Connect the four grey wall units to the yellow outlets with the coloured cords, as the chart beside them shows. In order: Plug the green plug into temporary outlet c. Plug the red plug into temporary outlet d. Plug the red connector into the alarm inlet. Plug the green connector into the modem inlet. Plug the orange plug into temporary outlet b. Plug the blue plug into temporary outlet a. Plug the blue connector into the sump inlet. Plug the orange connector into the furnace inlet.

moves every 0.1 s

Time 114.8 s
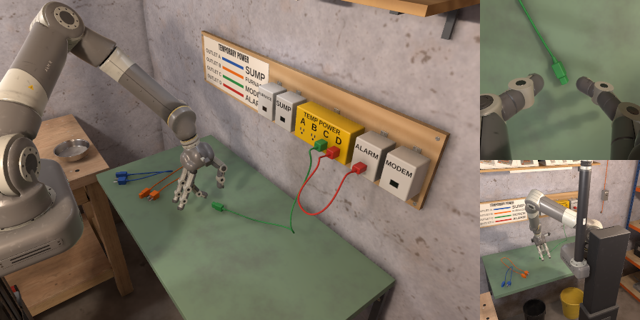C534 R475695491533594492415526454041t500467676i530625657m500531678r470625657e388557479

R486499486513510493500
R486500485513510494500
R488500485513510494500e543466472
R489499486513511493500e548472470
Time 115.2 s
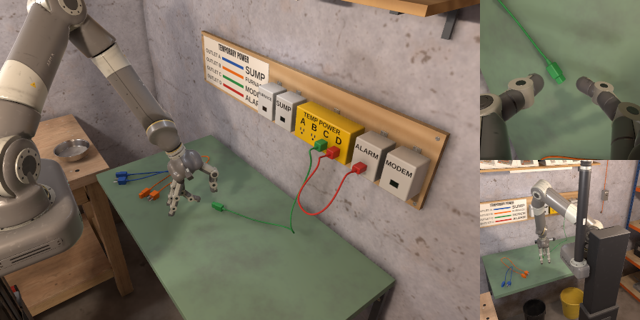C534 R469695485542591504413542475041t500467676i530625657m500531678r470625657e398544470

R488498489513511493500e541482475
R487498489512511494500e529491483
R490498492511513494500
R494499494508515495500
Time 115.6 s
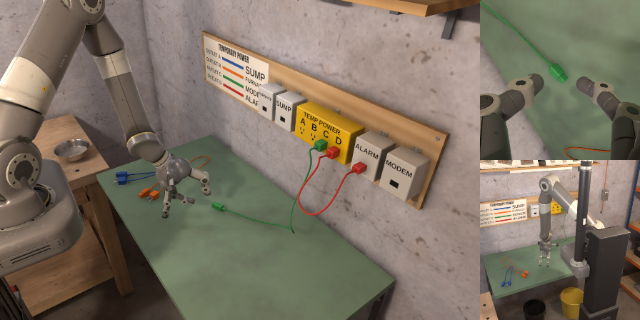C534 R464694481553584512415553500041t500467676i530625657m500531678r470625657e411539463

R497500496505516496500
R499500497503517496500
R501499499502518496500
R502499499501518497500
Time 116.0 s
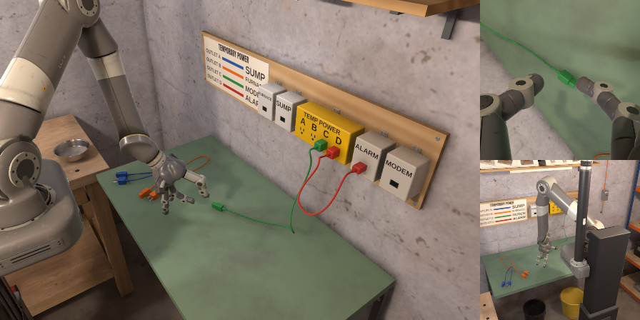C534 R464694479560580502422557525041t500467676i530625657m500531678r470625657e405541467

R501500499501518497500
R501500499501517497500
R501499499502517497500
R501499499502518497500
